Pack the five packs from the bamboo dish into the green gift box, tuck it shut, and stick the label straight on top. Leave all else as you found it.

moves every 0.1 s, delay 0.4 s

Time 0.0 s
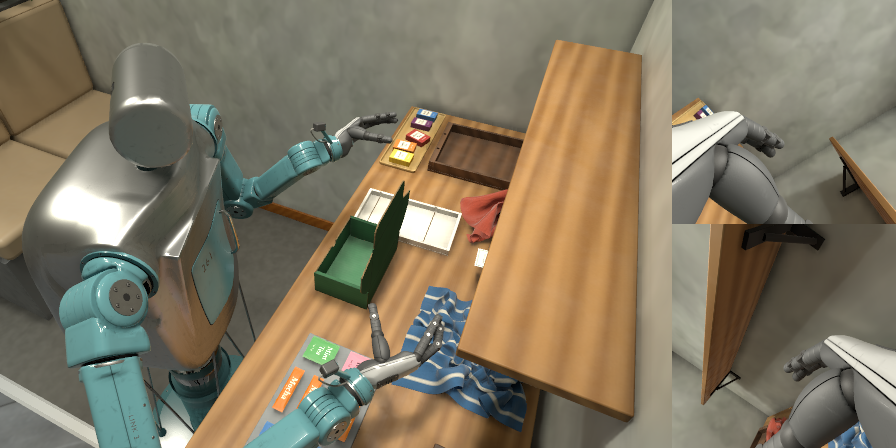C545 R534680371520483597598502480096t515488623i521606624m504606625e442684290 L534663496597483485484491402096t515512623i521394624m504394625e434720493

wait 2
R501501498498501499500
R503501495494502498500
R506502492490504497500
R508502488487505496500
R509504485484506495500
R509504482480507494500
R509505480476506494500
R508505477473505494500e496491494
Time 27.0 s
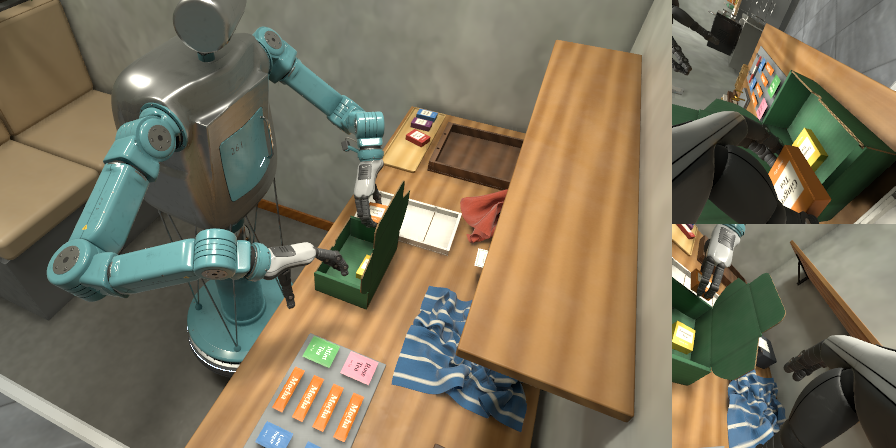C545 R493683390541591495581467548096t515488623i521606624m504606625e388669386 L526712469534593488534499594065t515493624i521413625m504413625e508696562

L498502487
L499501495
L500500499499500499500
hold
hold
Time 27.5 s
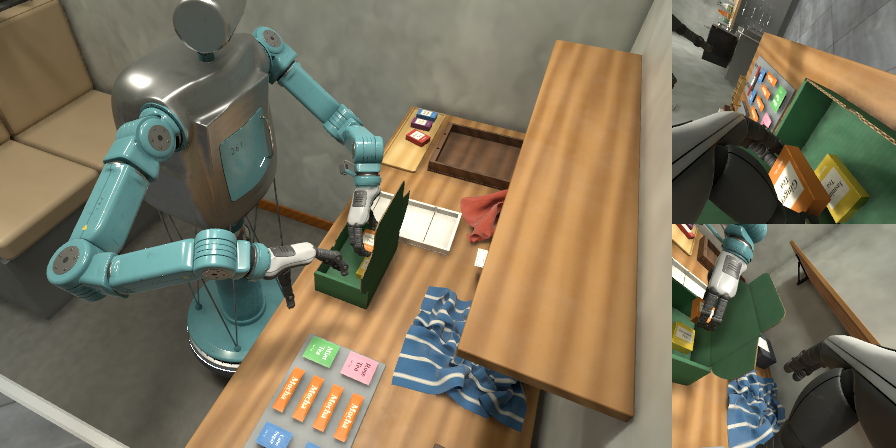C545 R493683390541591494581467548096t515488623i521606624m504606625e388669386 L522715448533593486541499591065t515493624i521413625m504413625e505692542

L501505499
L501512497
L501523495
L501530493
L501529494t499488500i499508500
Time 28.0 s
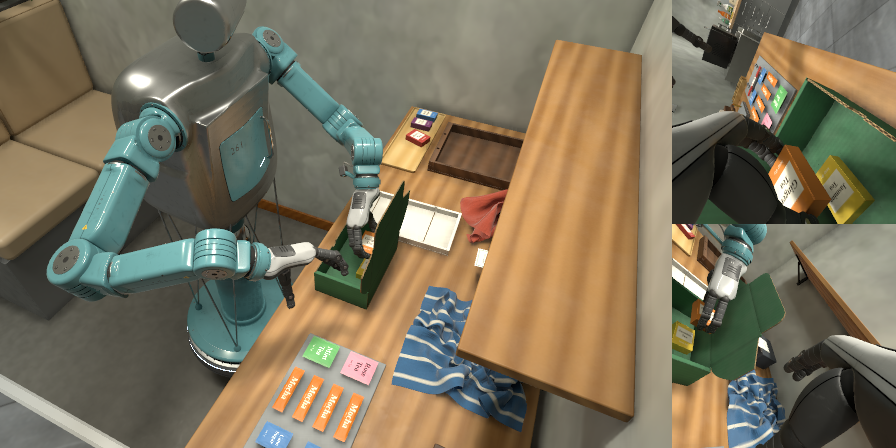C545 R493683390541591495581467548096t515488623i521606624m504606625e388669386 L522716448534593485541500591065t515493624i521413625m504413625e505693542

L501523497
L502515499
L501509500
hold
hold
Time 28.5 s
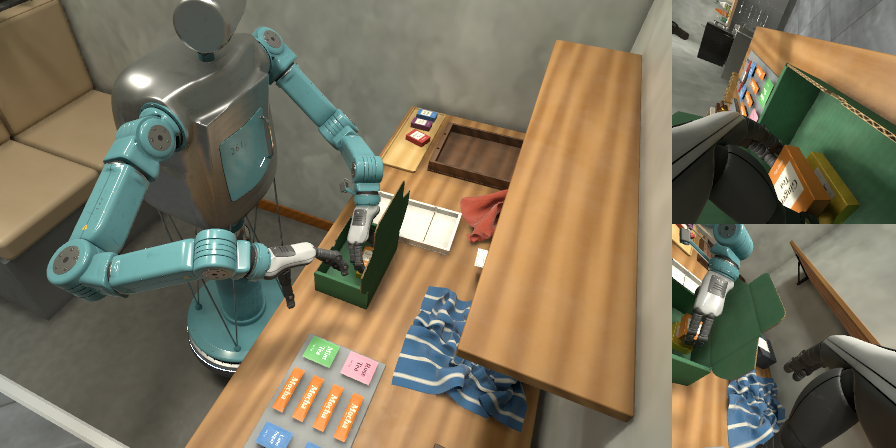C545 R493683390541591495581467548096t515488623i521606624m504606625e388669386 L523729445534593485541500591065t514493624i521413625m504413625e502696541

hold
Lt501494500i500504500m500502500
Lt501500500i500501500m500501500
Lt500501500i500499500m500499500
Lt500501500i500498500m500498500
Lt499501500i500497500m500497500
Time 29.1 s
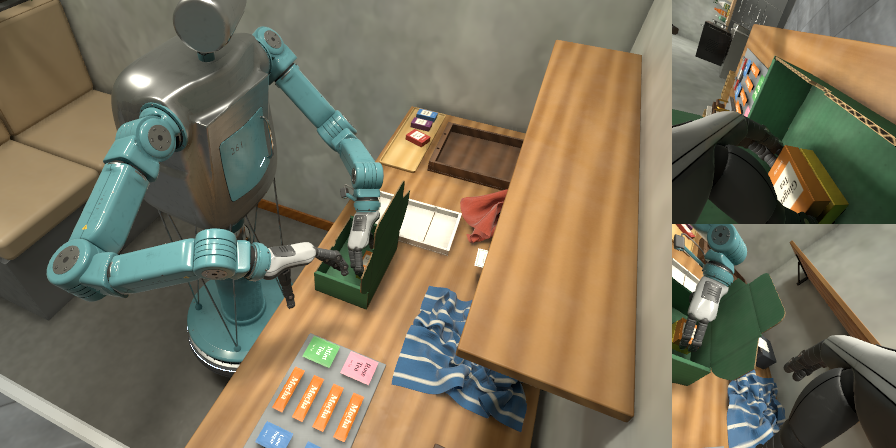C545 R493683390541591495581467548096t515488623i521606624m504606625e388669386 L523731445534593485541500591065t514493625i521413625m504413625e501697541

Lt499502500i500497500m500497500
Lt500506500i500494500m500494500
hold
Lt501504500
hold
hold
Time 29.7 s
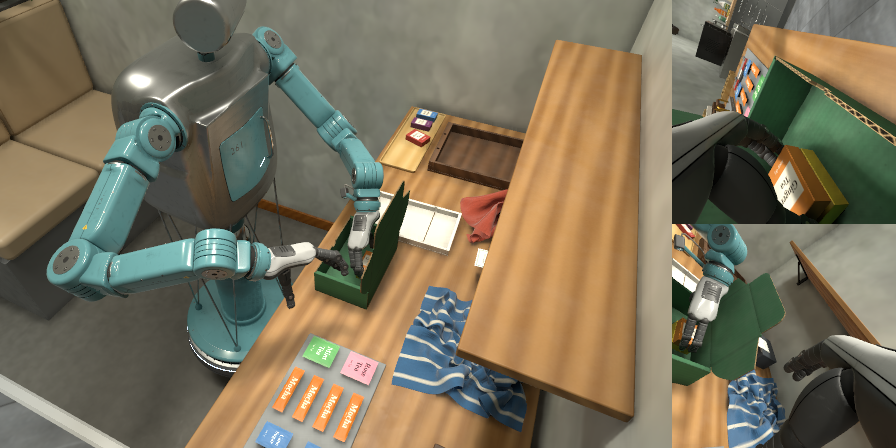C545 R493683390541591495581467548096t515488623i521606624m504606625e388669386 L523731445534593485541500591074t514497624i521409625m504409625e501697541

hold
L500497500
L500493500
L500483502
L499470505
L500463515
L502466531500498501500
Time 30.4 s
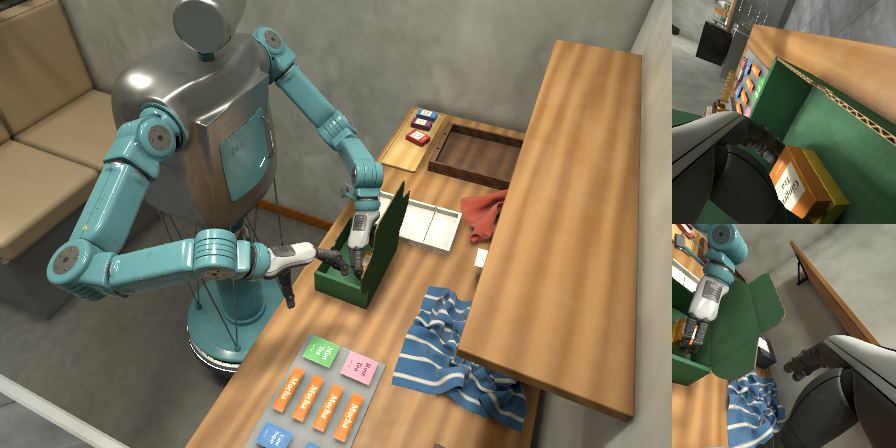C545 R493683390541591495581467548096t515488623i521606624m504606625e388669386 L523730445534593485541500591081t515501624i521405625m504405625e502696541

L506475545500497501500
L509485552500497500500
L511491555501497500500
L511493556501496500500
L512494556501495501500
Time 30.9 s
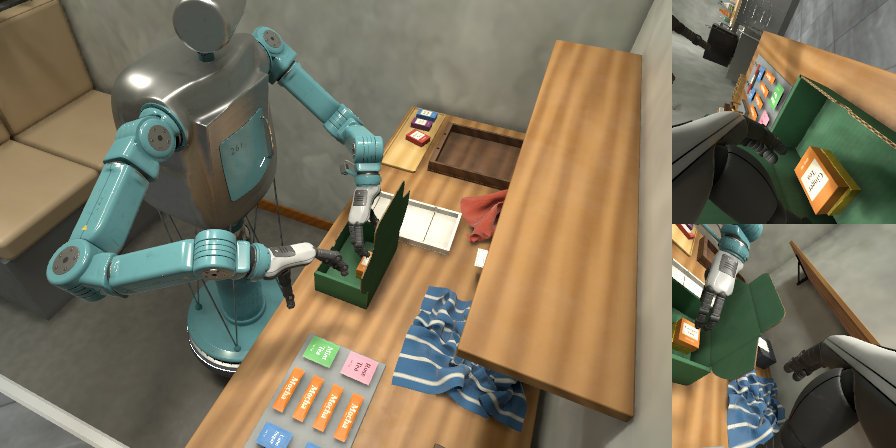C545 R493683390541591495581467548096t515488623i521606624m504606625e388669386 L524714457534593485539500592081t515501624i521405625m504405625e507695550

L513494556500494501500
L515495555500492500500
L516496554501489500500
L518496554501487500500e489495545
L520497553500485500500
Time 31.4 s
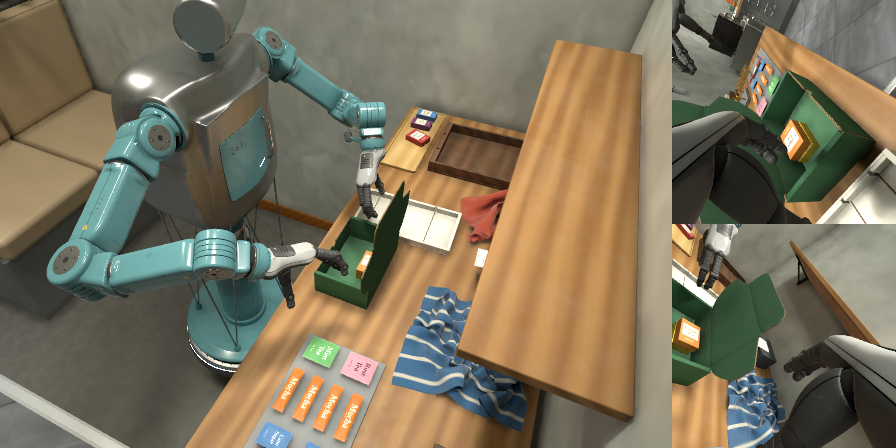C545 R493683390541591495581467548096t515488623i521606624m504606625e388669386 L529710486535593488531500595081t515501624i521405625m504405625e508696575

L521498553500484500500
L521499552501483500500
L522498552501483500500
L522498552501483500500
L522498552500484500500
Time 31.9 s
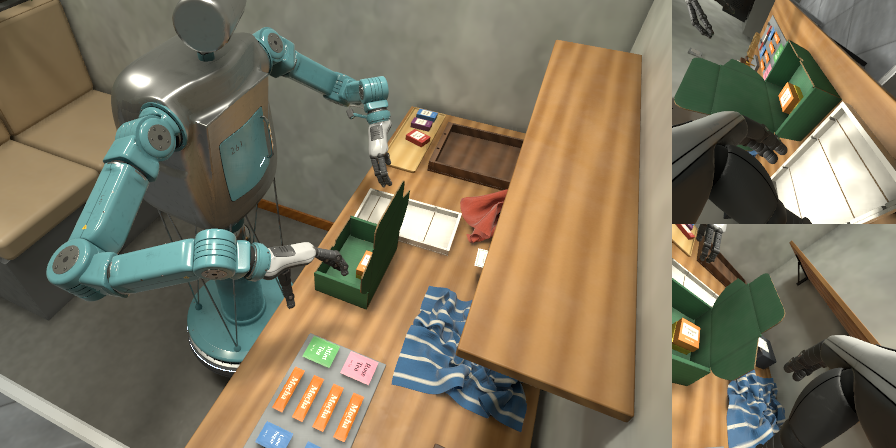C545 R493683390541591495581467548096t515488623i521606624m504606625e388669386 L538708515537593497508501600081t515501624i521405625m504405625e501692600

L522498552500483500500e481482532
L522498552501483499500e480482529
L522499552501483499500e481482525
L522500552501483500500e481484522
L521504552500483500500e482491516
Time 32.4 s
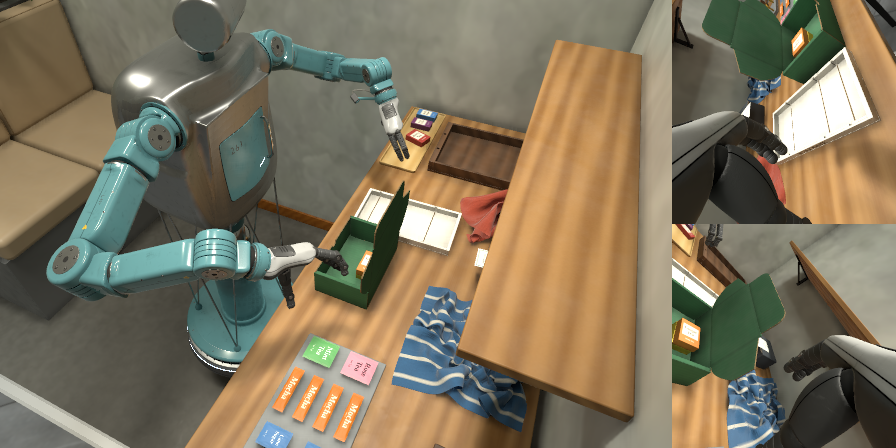C545 R493683390541591495581467548096t515488623i521606624m504606625e388669386 L548707540536593507481500598081t515501624i521405625m504405625e494685616

L521508551500483500500e482499511
L521513550501483499500e484506506
L521517548501483499500
L519519545501484500500
L516517537500487500500
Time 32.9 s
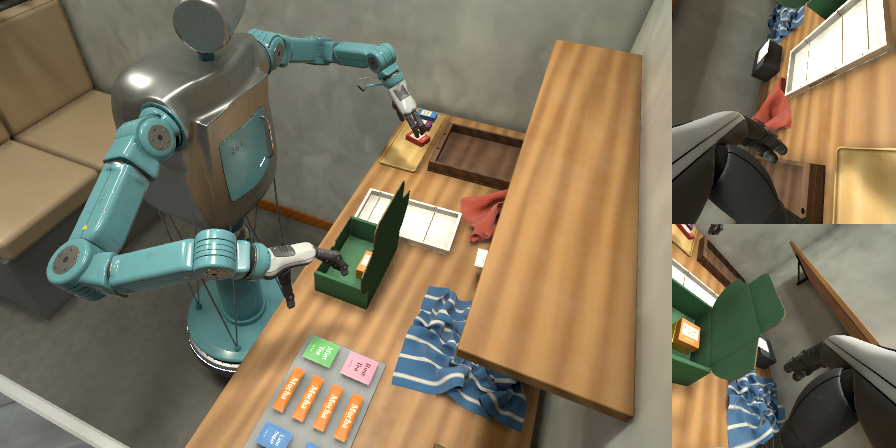C545 R493683390541591495581467548096t515488623i521606624m504606625e388669386 L560708570532593518450500586081t515501624i521405625m504405625e482677629

L511512525501491500500
L506506514501495499500
hold
L500501501500499500500
hold
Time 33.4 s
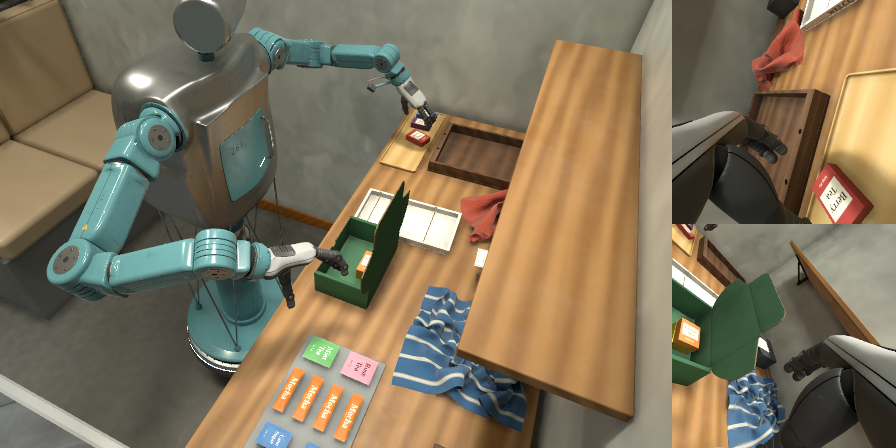C545 R493683390541591495581467548096t515488623i521606624m504606625e388669386 L568716591527593526430500571081t515501624i521405625m504405625e477681630

hold
L501505499
L501511498500499500500
L503522498500498500500
L504530497500498500500
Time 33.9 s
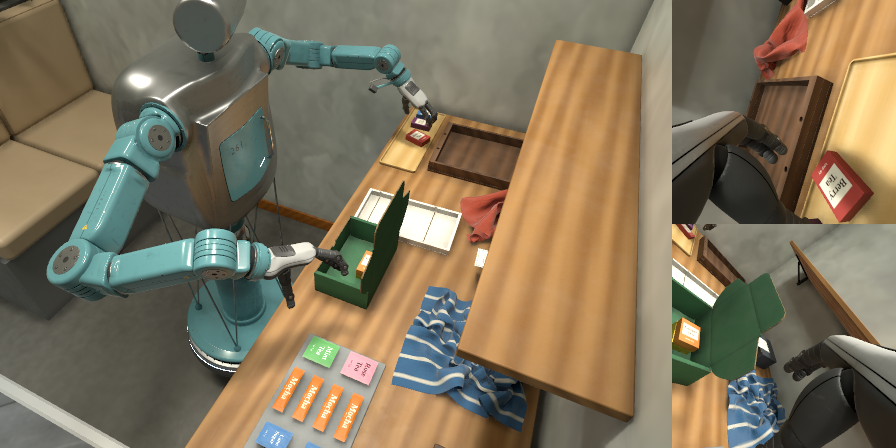C545 R493683390541591495581467548096t515488623i521606624m504606625e388669386 L569717593526593527428500570081t515501624i521405625m504405625e477681630

L503532498500498500500
L501527499
L500518499
L499511500
L497505503
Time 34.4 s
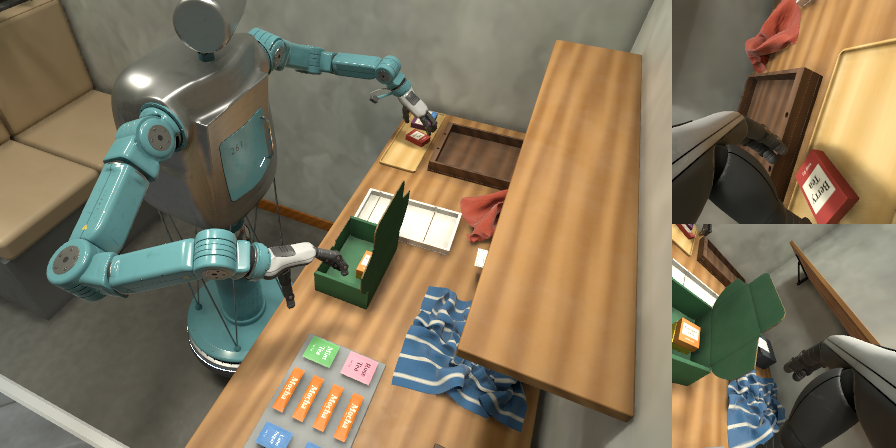C545 R493683390541591495581467548096t515488623i521606624m504606625e388669386 L570728592525593528426500568081t515501624i521405625m504405625e477686627

L495502505
L496504504
L498508502
hold
L500502500
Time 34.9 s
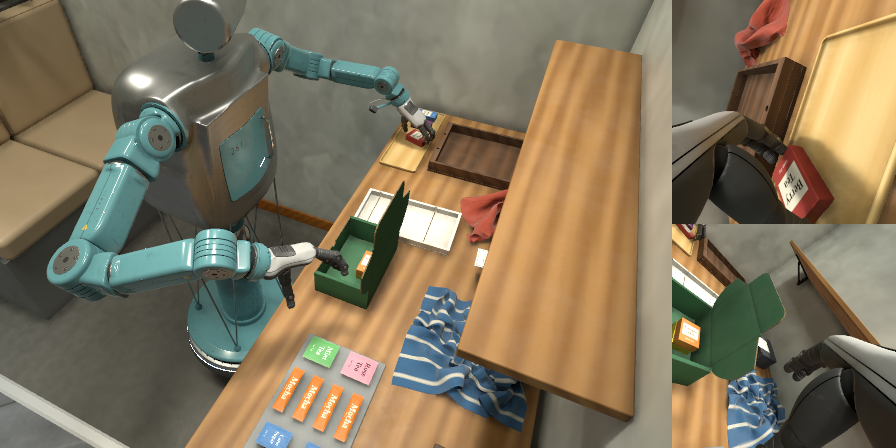C545 R493683390541591495581467548096t515488623i521606624m504606625e388669386 L569734593525593528426500567081t515501624i521405625m504405625e475688626

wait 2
Lt500495500i500505500m500505500
hold
Li500505500m500505500
Lt500496500i500505500m500505500
Lt500496500i500505500m500505500
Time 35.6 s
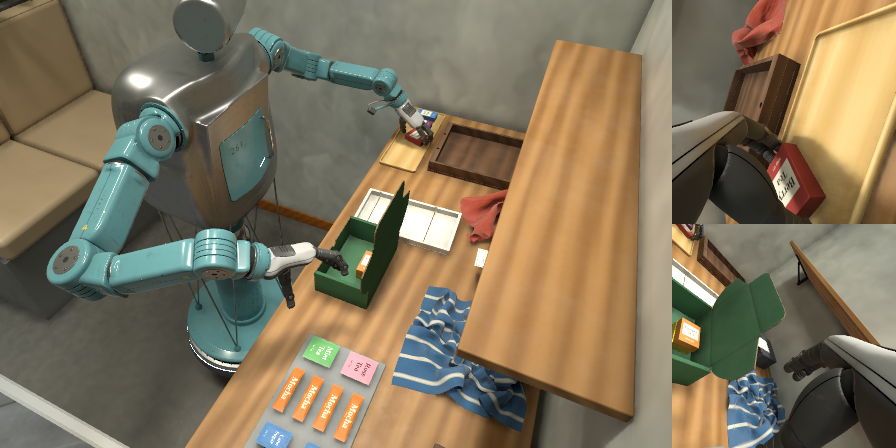C545 R493683390541591495581467548096t515488623i521606624m504606625e388669386 L568736593525593528426500567080t515501624i521406625m504406625e474689626

Lt500496500i500505500m500505500
Lt500499500i500501500m501500500
Lt500495500i500503500m500501499
Lt500491500i500505500m500502499
Lt500489500i500507500m500503499
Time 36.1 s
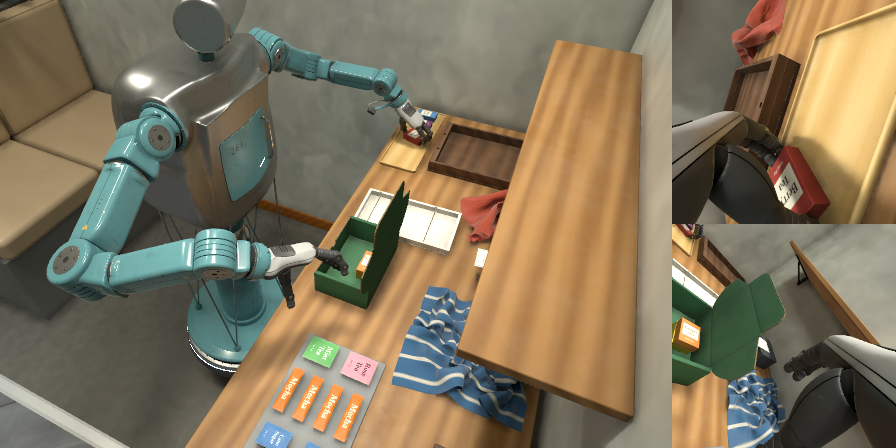C545 R493683390541591495581467548096t515488623i521606624m504606625e388669386 L568736593525593528426500567067t515496624i521414625m504413626e474689626

L500497500m500503500
L500492500t501488500i500508500m500505500
L500482499
L499471498500501500500
L495464490500504500500
L490462477500509500500
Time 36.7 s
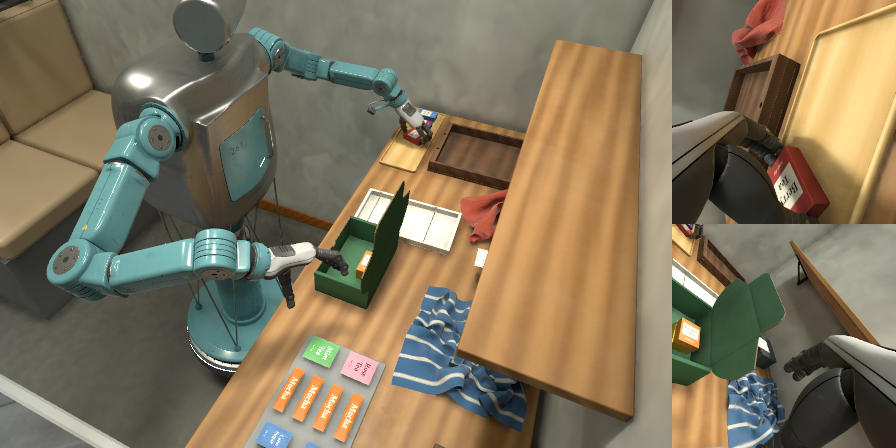C545 R493683390541591495581467548096t515488623i521606624m504606625e388669386 L568735593525593528426500567065t515494624i521414625m504413625e474689626

L485464465500513500500
L483467459500516500500
L481472455500517500500
L480477452500518500500
L479484450499518501500e518494493
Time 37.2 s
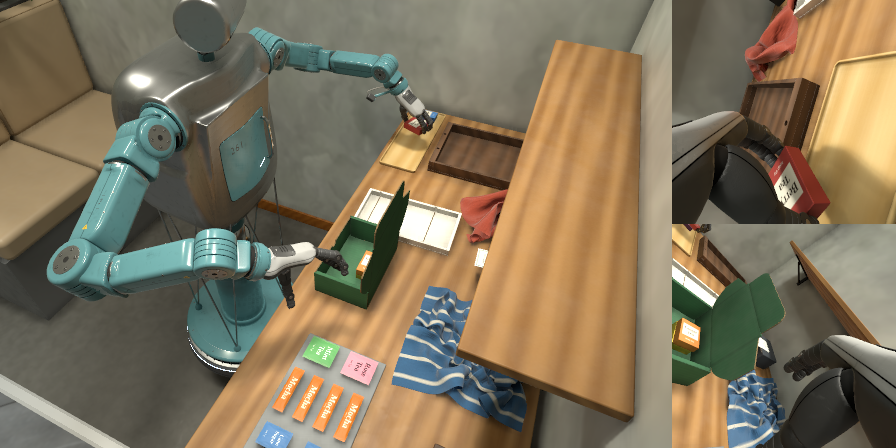C545 R493683390541591495581467548096t515488623i521606624m504606625e388669386 L566719587528592526432500573064t515494624i521415625m504414625e477681630

L479491449499517501500e519502488
L479496448499517500500e520510482
L479499448500517500500e520517477
L478501448500517500500
L479502448499517500500
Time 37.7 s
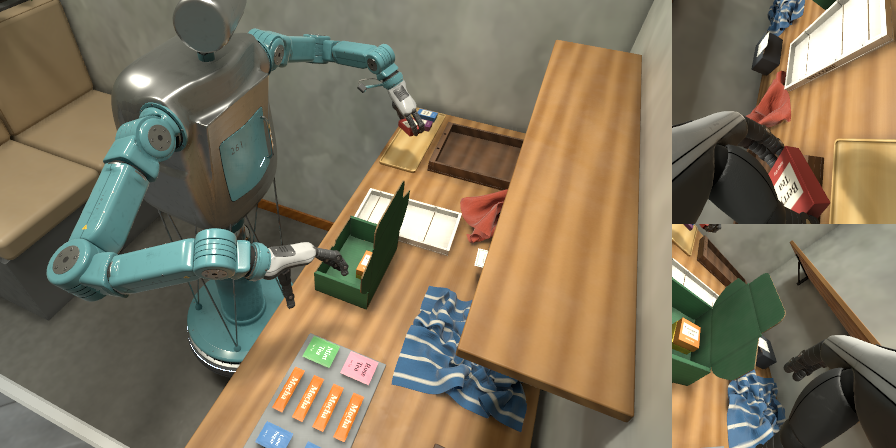C545 R493683390541591495581467548096t515488623i521606624m504606625e388669386 L556707562534593516458500591064t515494624i521415625m504414625e486677627

L479503448499517500500
L479502447499517500500
L478502447500517501500
L478502448500517501500
L479502448500516500500
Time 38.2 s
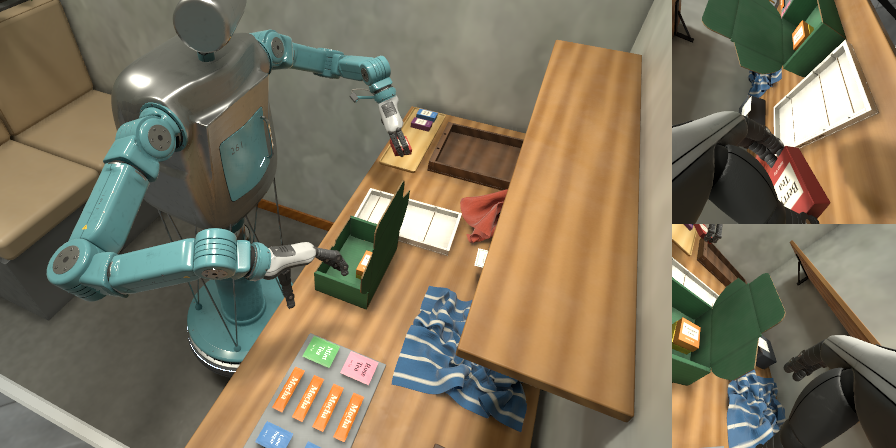C545 R493683390541591494581467548096t515488623i521606624m504606625e388669386 L546707534538592505487500599064t515494624i521415625m504414625e496686613

L480503448499515500500
L481503447499514500500
L483504446499512500500
L485505446500510500500
L486506445500507500500
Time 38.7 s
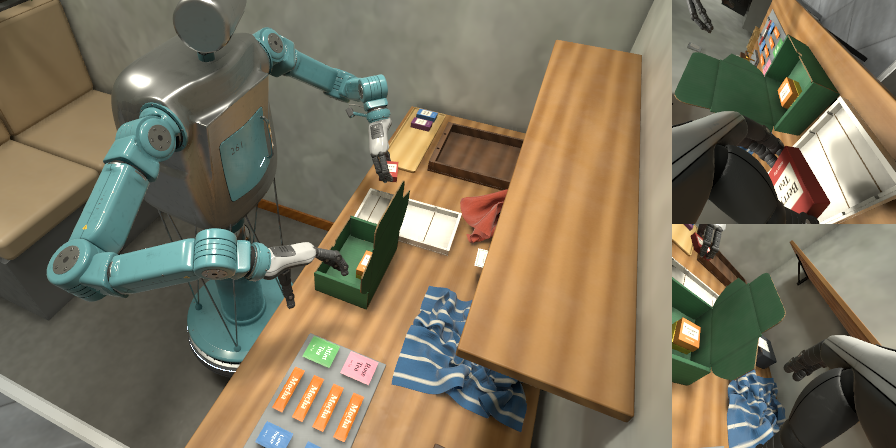C545 R493683390541591494581467548096t515488623i521606624m504606625e388669386 L535708506538593494517499599064t515494624i521415625m504414625e505693591

L487507445500505500500e498503450
L488508445499504500500e495502450
L489508446499504500500
L490507447499504500500
L492506456
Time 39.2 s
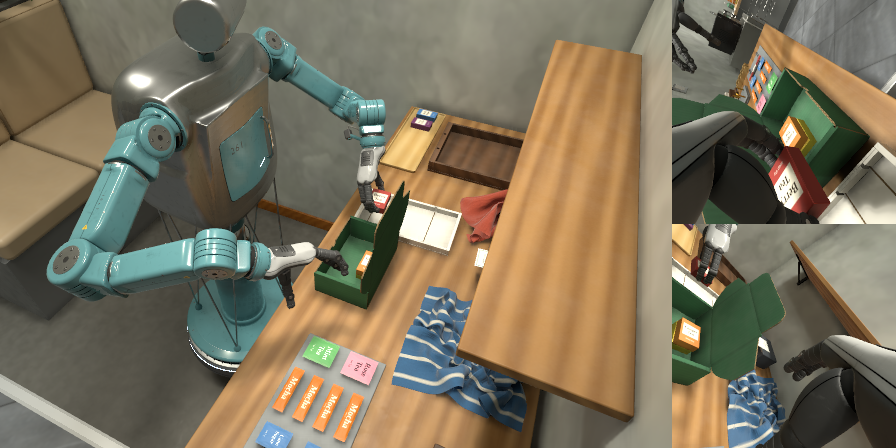C545 R493683390541591494581467548096t515488623i521606624m504606625e388669386 L527711477536593488534499594064t515494624i521415625m504414625e509695565

L494504469499502500500
L497502483
hold
L501501499
hold
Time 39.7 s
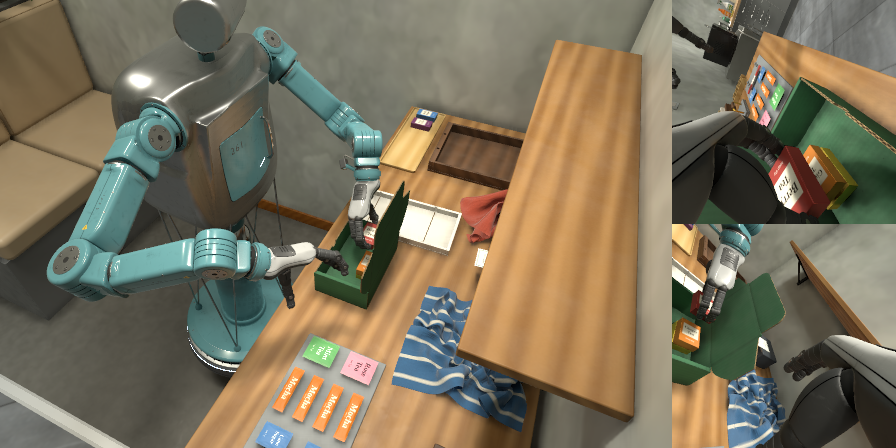C545 R493683390541591495581467548096t515488623i521606624m504606625e388669386 L522715451534593485540500592064t515494624i521415625m504414625e506693544

L500500500
L500500500
L501504499
L501508497
L502515494
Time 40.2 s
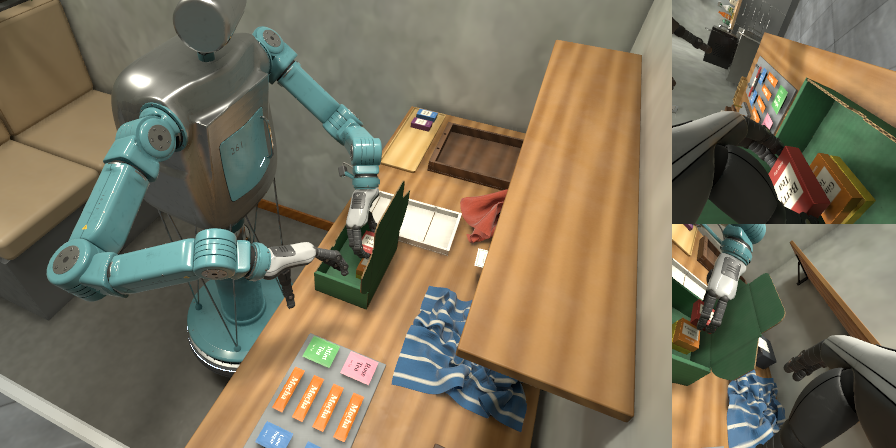C545 R493683390541591495581467548096t515488623i521606624m504606625e388669386 L522715448534593484541500591064t515494624i521415625m504414625e506693542

L502520493
L502520495
L501515498
L501510500
L500506500
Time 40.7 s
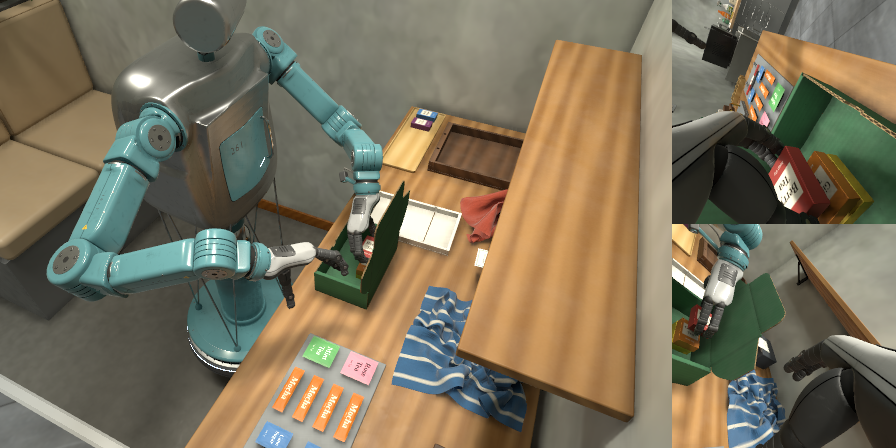C545 R493683390541591495581467548096t515488623i521606624m504606625e388669386 L523721446534593484541500591064t515494624i521415625m504414625e504694541

L500504500
hold
hold
hold
Lt500494500i500504500m500502500
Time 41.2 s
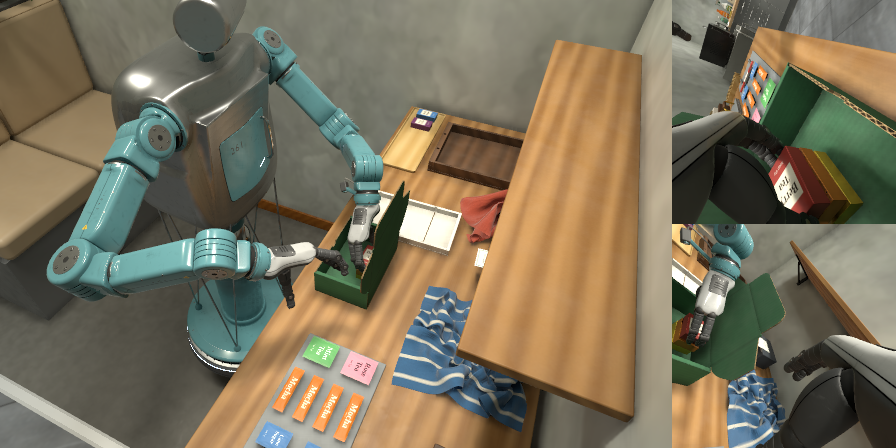C545 R493683390541591495581467548096t515488623i521606624m504606625e388669386 L523726445534593484541500591064t515494624i521415625m504414625e503695541

L500499500t501500500i500501500m500501500
Lt500501500i500499500m500499500
Lt500501500i500498500m500498500
Lt500501500i500497500m500497500
Lt500502500i500497500m500497500
Lt500507500i500492500m500493500
Lt500505500i500494500
hold
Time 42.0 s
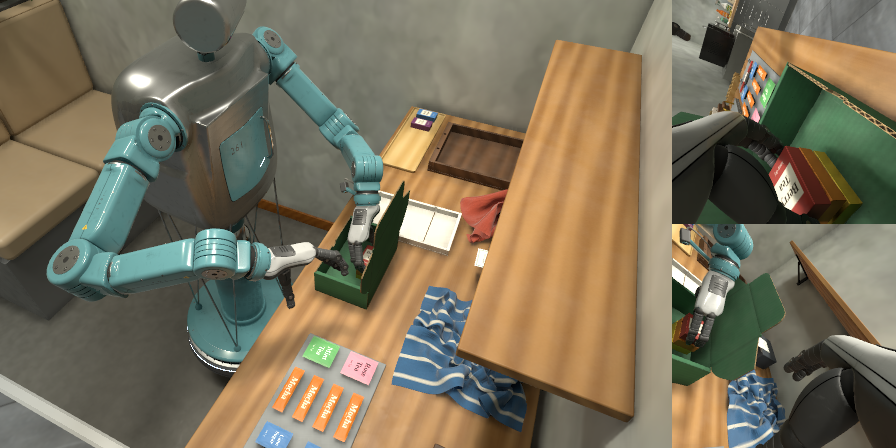C545 R493683390541591495581467548096t515488623i521606624m504606625e388669386 L523726445534593484541500591069t515496624i521413625m504412625e503695541

hold
hold
hold
L500498500
L500495500
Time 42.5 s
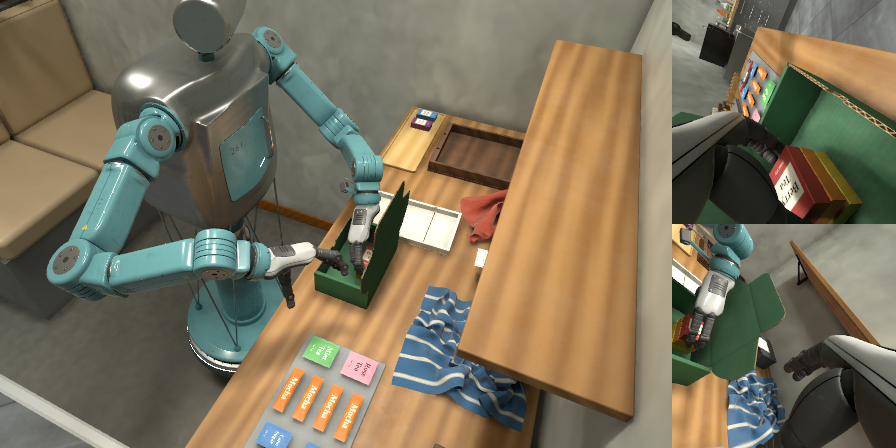C545 R493683390541591495581467548096t515488623i521606624m504606625e388669386 L523726445534593484541500591081t515502624i521406625m504405625e503695541

L500488502
L499479505
L499474516500499500500
L502476532500498500500
L506482547500497500500
L510487554500496500500
L511491556501496500500
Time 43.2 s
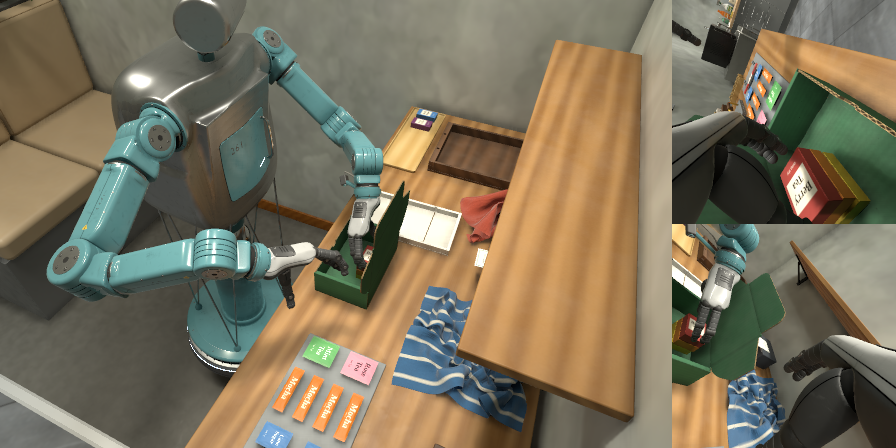C545 R493683390541591495581467548096t515488623i521606624m504606625e388669386 L523718448535592484540500591081t515502624i521406625m504405625e505694543

L511493556501496500500
L512494556501495500500
L513494555500493501500
L515494555500490501500
L516496554501488500500
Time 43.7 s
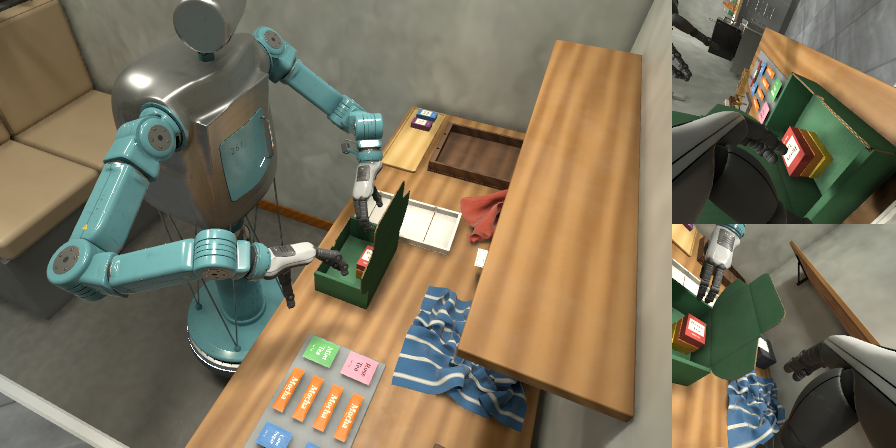C545 R493683390541591495581467548096t515488623i521606624m504606625e388669386 L527711475536592487535500594081t515502624i521406625m504405625e508696566

L518497554501486500500
L519498553501484500500e486493544
L520498552500483500500e484492542
L521498552500482500500
L521498552501481500500
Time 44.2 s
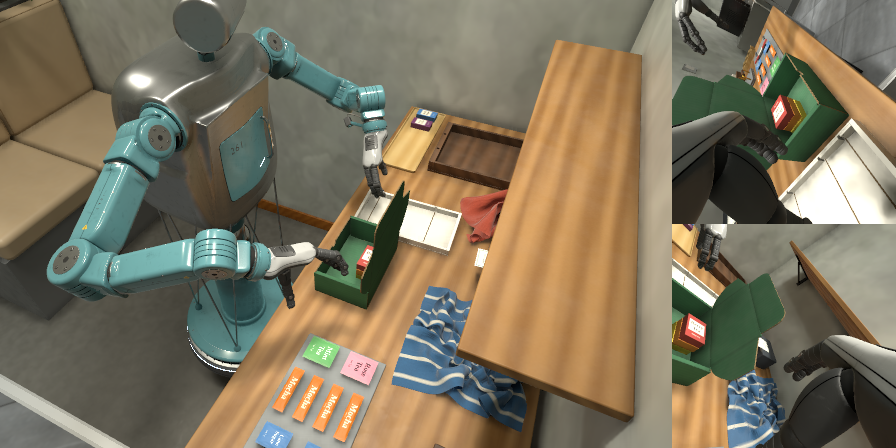C545 R493683390541591495581467548096t515488623i521606624m504606625e388669386 L534708504538592493517500599081t515502624i521406625m504405625e505693592

L521499552501481500500
L521499552501482500500
L521499553501482500500
L521498553500482499500e479478530
L521498552500481499500
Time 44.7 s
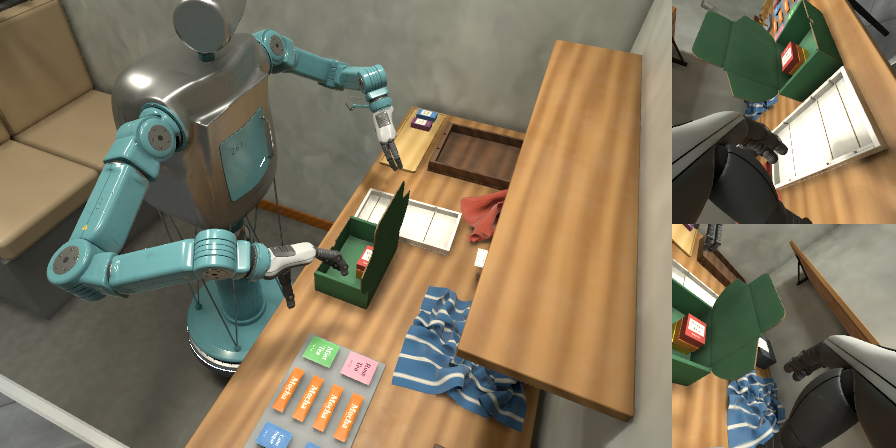C545 R493683390541591495581467548096t515488623i521606624m504606625e388669386 L544707532538592506484500599081t515502624i521406625m504405625e496686614

L521498552501481500500
L521499553501481500500e483489515
L521499552500482500500e483499510
L521500553500482500500
L521502553501481500500
